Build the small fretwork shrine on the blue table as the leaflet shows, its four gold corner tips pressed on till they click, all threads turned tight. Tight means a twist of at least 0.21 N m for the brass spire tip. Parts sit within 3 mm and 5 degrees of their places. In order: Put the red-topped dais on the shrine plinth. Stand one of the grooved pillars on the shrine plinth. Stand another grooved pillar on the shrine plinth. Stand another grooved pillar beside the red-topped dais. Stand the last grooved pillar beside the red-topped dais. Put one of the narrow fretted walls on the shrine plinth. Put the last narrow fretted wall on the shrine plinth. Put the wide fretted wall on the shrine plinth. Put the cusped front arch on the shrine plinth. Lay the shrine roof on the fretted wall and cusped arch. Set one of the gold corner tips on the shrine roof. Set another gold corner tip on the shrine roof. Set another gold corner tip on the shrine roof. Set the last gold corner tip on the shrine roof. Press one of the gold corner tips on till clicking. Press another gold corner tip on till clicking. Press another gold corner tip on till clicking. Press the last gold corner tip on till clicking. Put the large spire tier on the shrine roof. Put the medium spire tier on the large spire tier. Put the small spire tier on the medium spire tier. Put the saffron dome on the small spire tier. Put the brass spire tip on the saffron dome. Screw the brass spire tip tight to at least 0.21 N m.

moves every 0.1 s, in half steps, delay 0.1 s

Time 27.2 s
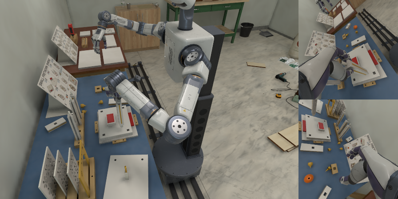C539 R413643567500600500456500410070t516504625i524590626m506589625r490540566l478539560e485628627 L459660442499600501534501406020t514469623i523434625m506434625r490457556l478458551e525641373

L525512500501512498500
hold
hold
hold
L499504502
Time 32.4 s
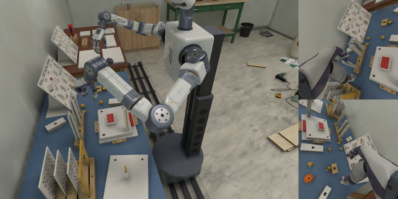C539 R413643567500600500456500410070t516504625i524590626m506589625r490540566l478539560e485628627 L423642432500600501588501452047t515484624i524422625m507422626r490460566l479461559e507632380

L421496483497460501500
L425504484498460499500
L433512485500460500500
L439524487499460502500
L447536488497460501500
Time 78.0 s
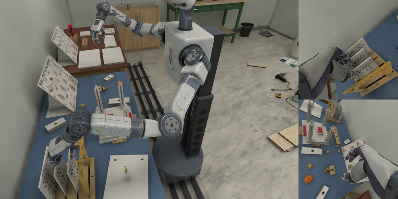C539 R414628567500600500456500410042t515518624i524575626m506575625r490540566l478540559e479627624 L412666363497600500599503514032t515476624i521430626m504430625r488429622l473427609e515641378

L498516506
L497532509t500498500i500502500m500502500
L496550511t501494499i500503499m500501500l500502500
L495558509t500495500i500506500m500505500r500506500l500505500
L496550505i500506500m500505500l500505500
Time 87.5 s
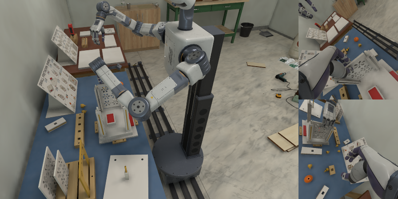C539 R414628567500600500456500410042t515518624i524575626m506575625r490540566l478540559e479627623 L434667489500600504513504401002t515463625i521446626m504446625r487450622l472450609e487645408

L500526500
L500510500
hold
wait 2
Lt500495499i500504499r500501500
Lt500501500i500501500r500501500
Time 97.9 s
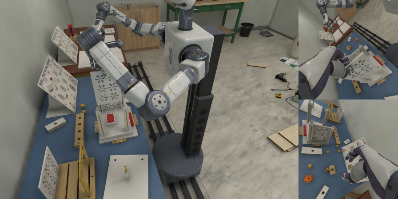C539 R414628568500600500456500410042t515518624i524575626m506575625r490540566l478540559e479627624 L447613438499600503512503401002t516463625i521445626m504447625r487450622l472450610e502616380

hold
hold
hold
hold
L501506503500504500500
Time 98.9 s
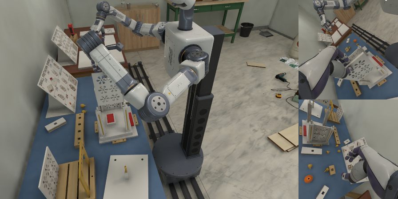C539 R414628567500600500456500410042t515518624i524575626m506575625r490540566l478540559e479627623 L447616439499600504509504400002t516463625i521445626m504447625r487450622l472450610e502618381

L501534498
L500534500
L500522500
hold
hold
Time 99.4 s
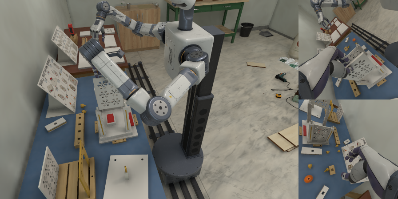C539 R414628567500600500456500410042t515518624i524575626m506575625r490540566l478540559e479627623 L447623439499600504509504400002t516463625i521445626m504447625r487450622l472450610e504622380

hold
L501502498
hold
L499502497
hold
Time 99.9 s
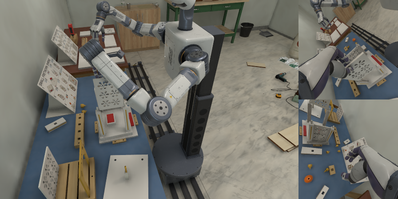C539 R414628567500600500456500410042t515518624i524575626m506575625r490540566l478540559e479627623 L447623439499600504509504400002t516463625i521445626m504447625r487450622l472450610e504622379

L500506500
L500510500
L500514500
L500514500
L500510500
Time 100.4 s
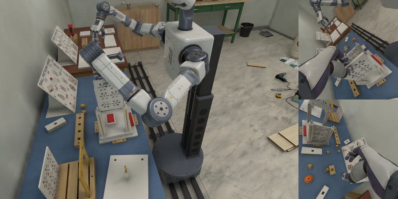C539 R414628567500600500456500410042t515518624i524575626m506575625r490540566l478540559e479627623 L447625439499600504509504400002t516463625i521445626m504447625r487450622l472450610e504623379

hold
hold
hold
L502516501t499491497i500505498m500501500r501502499
L500534500
L500556500
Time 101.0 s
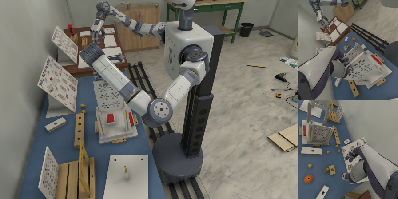C539 R414628567500600500456500410042t515518624i524575626m506575625r490540566l478540559e479627623 L447627439499600504509504400002t515463624i521445626m504447625r487450622l472450610e505624379

L500570500
L500580500
L501582498
L501580498e525530494
L500580500
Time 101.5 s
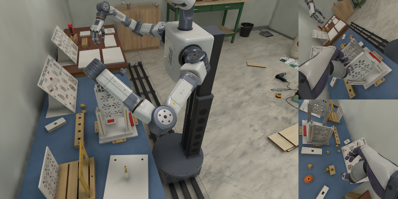C539 R414628567500600500456500410042t515518624i524575626m506575625r490540566l478540559e479627623 L447644439499600504509504400002t515463624i521445626m504447626r488450622l472450610e510633378

L500580500503500499500
L498580499
L498576499
L500570500
L500548500
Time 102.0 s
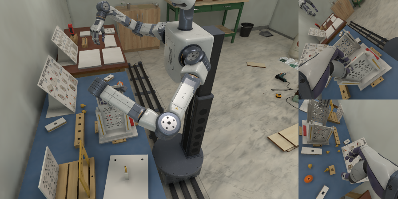C539 R414628567500600500456500410042t515518624i524575626m506575625r490540566l478540559e479627623 L447665438500600505509505401002t515463624i521445626m504447626r488450622l472450610e516641378

L500526500t500491497m500502499r500501499
L500508500
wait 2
Lt500495498i500503499m500501499r500501500
Lt500500501i500500501m500500501r500500501
Lt500502500i500498500m500498500r500498500l500498500
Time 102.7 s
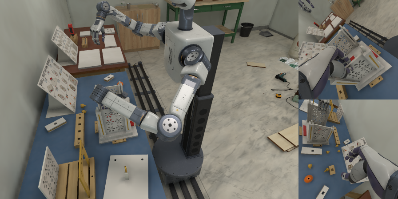C539 R414628567500600500456500410042t515518624i524575626m506575625r490540566l478540559e479627623 L447671438500600505509505401002t515463624i521445626m504447625r488449621l472450610e517644379

Lt500504500i500496499m500495500r500496500l500495500
L500502500t500510499i500489499m500488499r500489500l500486500
Li500489499r500491500l500484500
Lt500505500i500493500r500492499
Lr500494500
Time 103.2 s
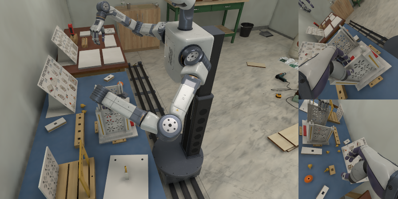C539 R414628567500600500456500410042t515518624i524575626m506575625r490540566l478540559e479627623 L447672438500600505509505401020t515471624i522436626m504437625r488441622l472438610e517644379

Lt500499500i500501500r500495500
hold
L500492500
L500480500
L501460498500498500500
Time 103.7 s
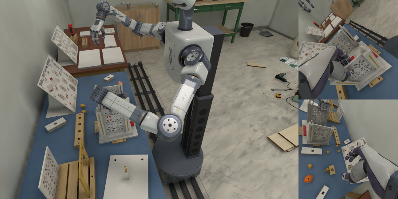C539 R414628567500600500456500410042t515518624i524575626m506575625r490540566l478540559e479627623 L447671438500600505509505401023t515472624i521434625m504434625r488434622l472432610e517644379

L499436496500494500500
L498424480498484499500t500505500i500495500m500495500r500495500l500495500
L498426459500472500500
L498446434500464500500e540464465
L497472412500460500500
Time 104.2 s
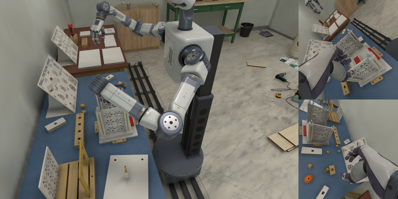C539 R414628568500600500456500410042t515518624i524575626m506575625r490540566l478540559e479627623 L447656435499600504519504402029t515475624i521431625m504431625r488431622l472429610e517638376

L497494401500460500500
L495506394500458500500
L496508392500458500500
L495508394498460499500
L495506405498466499500
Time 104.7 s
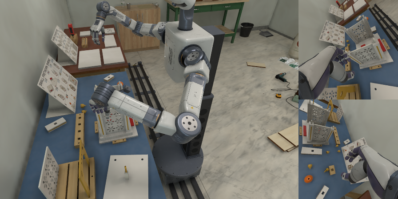C539 R414628567500600499456500410042t515518624i524575626m506575625r490540566l478540559e479627623 L446654410498600504553505415032t515477624i521430625m504430625r488429622l472427610e532632368

L497506425498472499500
L498504453500482500500
L499502478
L499500496
hold
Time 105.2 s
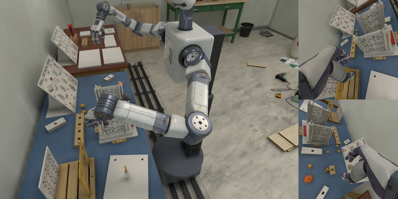C539 R414628567500600500456500410042t515518624i524575626m506575625r490540566l478540559e479627623 L445655394497600504569504428032t515477624i521430625m504430625r488429622l472427610e539630366

hold
B500500499
B500500490
B500500475
B500500457
B500499444
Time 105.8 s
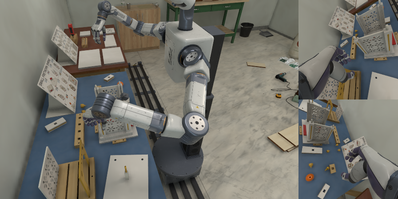C539 R416628572500600500453500411042t515518624i524575626m506575625r490540566l478540559e483627626 L442655397497600504567504426032t515477624i521430625m504430625r488429622l472427610e534630366

B500499436
B500499437
B500500441
B500500452
B500500468
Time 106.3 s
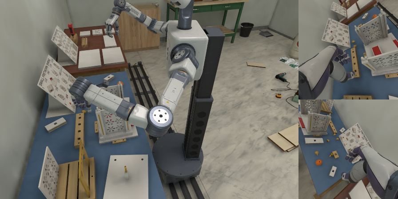C539 R434628603500600499435499424042t515518624i524575626m506575625r490540566l478540559e511627640 L421655427499600504548504413032t515477624i521430625m504430625r488429622l472427610e504630376

B500500486
hold
hold
hold
hold
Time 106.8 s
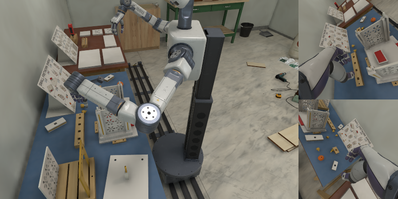C539 R440628609500600500431500428042t515518624i524575626m506575625r490540566l478540559e519627643 L416655434499600504543504410032t515477624i521430625m504430625r488429622l472427610e496630379

hold
hold
hold
hold
L494502484500492500500
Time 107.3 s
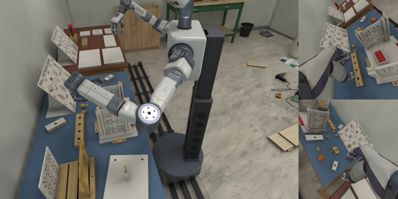C539 R440628609500600500431500428042t515518624i524575626m506575625r490540566l478540559e519627643 L416655434499600504543504410032t515477624i521430625m504430625r488429622l472427610e496630379

L487504464500484500500
L477508439500472500500
L472512423500464500500
L468514415500460500500
L468512413500460500500
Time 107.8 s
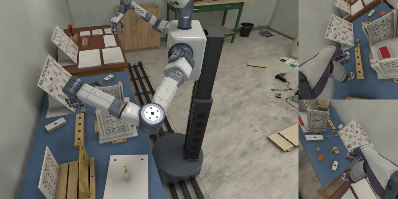C539 R440628609500600500431500428042t515518624i524575626m506575625r490540566l478540559e519627642 L412656424498600504558504419032t515477624i521430625m504430625r488429622l472427610e500629377

L468512417498462500500
L468512417498460500500
L468512417498460500500
L468512415500460500500
L468512415500462500500
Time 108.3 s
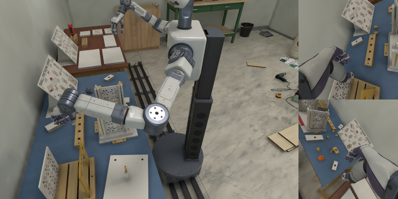C539 R440628609500600500431500428042t515518624i524575626m506575625r490540566l478540559e519627642 L404659402498600503583503444032t515477624i521430625m504430625r488429622l472427610e503627375

L468512415498460500500
L468512415498460500500
L468514417498460500500
L468514417498460500500e482494508
L466512417498460502500
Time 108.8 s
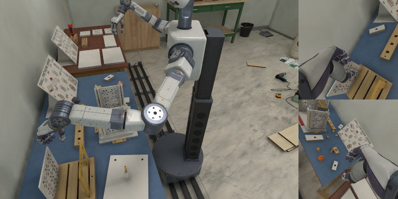C539 R440628609500600500431500428042t515518624i524575626m506575625r490540566l478540559e519627642 L396662381498600502597503475032t515477624i521430625m504430625r488429622l472427610e501627376

L466510415498460502500
L468512419498462500500
L474510433498468500500
L481508452498478500500
L491504476498488500500
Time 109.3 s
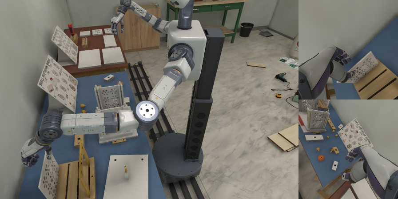C539 R440628609500600500431500428042t515518624i524575626m506575625r490540566l478540559e519627642 L389665360497600501600503508032t515477624i521430625m504430625r488429622l472427610e493627380

L496500492
hold
hold
hold
L498514504t500495500i500505500m500505500r500505500l501505500
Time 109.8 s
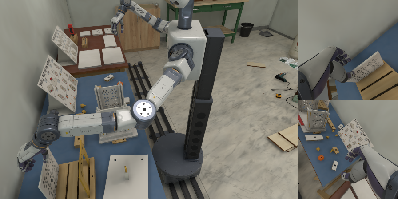C539 R440628609500600500431500428042t515518624i524575626m506575625r490540566l478540559e519627642 L387666357497600500599503513032t515477624i521430625m504430625r488429622l472427610e491627381

L498530508500500502500
L498548510i500505500m500505500
L498554508i499501500m500501500r500506500l500505500
L498548506t500494499i499503499m500501500l500505500
L500536502t500491500i500505500m500505500r500505500l500506500
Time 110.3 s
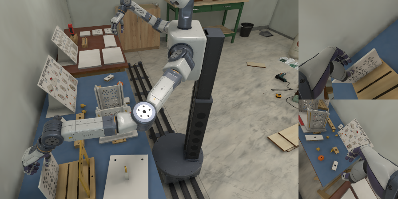C539 R440628609500600500431500428042t515518624i524575626m506575625r490540566l478540559e519627642 L387675359497600500599504513022t515472624i521435625m504435625r488436622l473434610e492630382

L500520500t500496500r500505500l500506500
Lt500498501m500505500
Lt500497500i500505500m500505500
Lt500497499i500502499m500501499r500503500l500502499
Lt500496500i500505500m500504500r500505500l500506500
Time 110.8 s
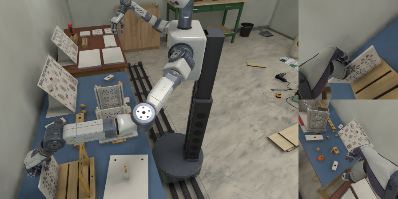C539 R440628609500600500431500428042t515518624i524575626m506575625r490540566l478540559e519627642 L387679359496600500599504513009t515465624i521441626m504441625r488442622l473441610e491632382

Lt500497500i500505500m500505500r500505500
Li500504501m500504501r500505500
Lt500501500i500500499m500505500
Lt500497499i500503499m500500499r500503500l500502499
Lt500492497i499504498m500501499
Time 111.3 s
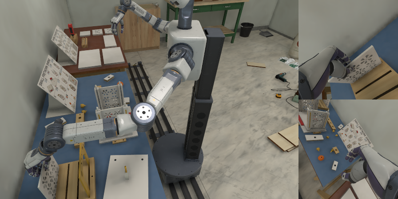C539 R440628609500600500431500428042t515518624i524575626m506575625r490540566l478540559e519627642 L387679359496600500599504513004t515464625i521444626m504446626r488448622l472447610e491632382

Lt501487496i499507498
Lm500502499r500502499
Lr500503498
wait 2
L500488500t500490497r501502499
L500472500
L500450500t500491497i500506498
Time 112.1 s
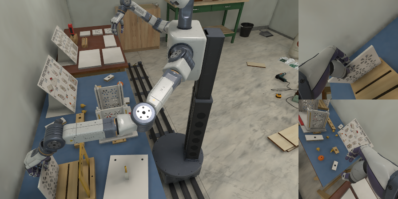C539 R440628609500600500431500428042t515518624i524575626m506575625r490540566l478540559e519627642 L387678359497600500599503513002t515462624i521445625m504446625r487449622l472448609e492632382

L500434502
L502410506
L506394512r500501499
L509388522
L513390534e508462488
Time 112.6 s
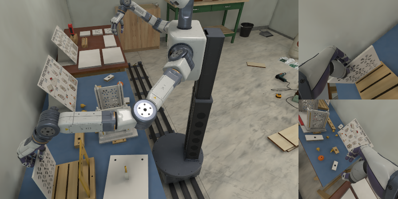C539 R440628609500600500431500428042t515518624i524575626m506575625r490540566l478540559e519627642 L387660360496600499599504513002t515463624i521445626m504446625r488449622l472448609e492626380

L519398550t500492498m501501500r500501500
L524406565
L530420577
L532432587
L536446597
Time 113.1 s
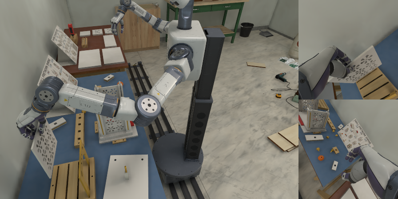C539 R440628609500600500431500428042t515518624i524575626m506575625r490540566l478540559e519627642 L392635373496600499599504513002t515463625i521445626m504446625r487448622l472448609e494619377

L538456601502500500500
L539466605
L537470605
L537472609
L537472609e482492510
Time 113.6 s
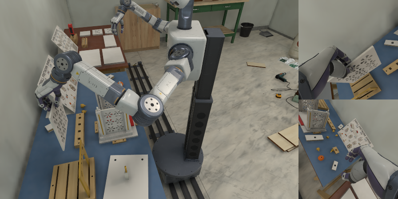C539 R440628609500600500431500428042t515518624i524575626m506575625r490540566l478540559e519627642 L402624399495600499599505514002t515463625i521445626m505446625r487448622l472448609e496617377

L539474607e474492515
L539472607500500500500e465494521
L539472607
L539472607
L537472607
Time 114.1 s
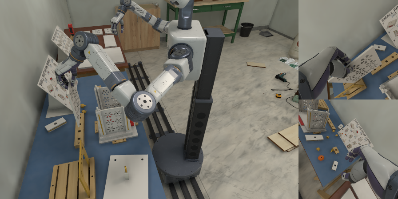C539 R440628609500600500431500428042t515518624i524575626m506575625r490540566l478540559e519627642 L411617426495600499599505514002t515463625i521445626m505446625r487448622l472448609e488616381

L537472607e451468537
Re500500500 L539472607e459442533
L540476601e467432531
L530498577e482448520
L517520546e494474508
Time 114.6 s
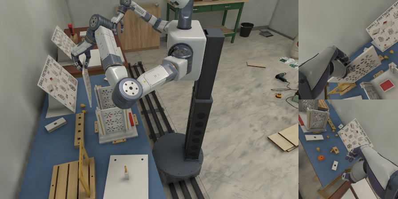C539 R440628609500600500431500428042t515518624i524575626m506575625r490540566l478540559e519627642 L421611452495600499599505514002t515463625i521445626m505446625r487448622l472448609e477606390

L506522518e502490498
L502512504e502502496
hold
hold
hold
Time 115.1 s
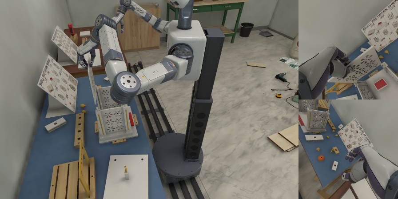C539 R440628609500600500431500428042t515518624i524575626m506575625r490540566l478540559e519627642 L423614458495600500599505514002t515463625i521445626m505446625r487448622l472448609e476603391

hold
L498506498502500498500
L500510496504500496500
L500508498
L500504500
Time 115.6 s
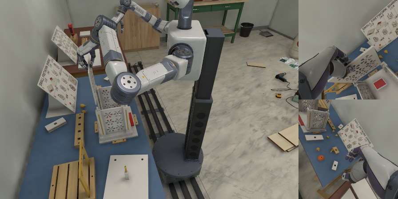C539 R440628609500600500431500428042t515518624i524575626m506575625r490540566l478540559e519627642 L423615458497600501599503514002t515463625i521445626m505446625r487448622l472448609e476604391

L500512502
L500526500
L500534500t501491497i499505498m500502499
L500532500
L500520500
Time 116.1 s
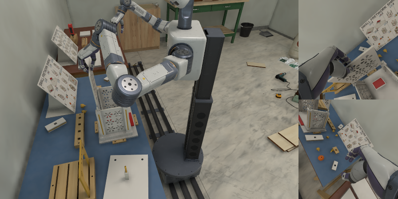C539 R440628609500600500431500428042t515518624i524575626m506575625r490540566l478540559e519627642 L423620458497600501599503514002t515463625i521445626m505446625r487448622l472448609e477606390

hold
hold
hold
L500500500500504500500
L500500500500506500500
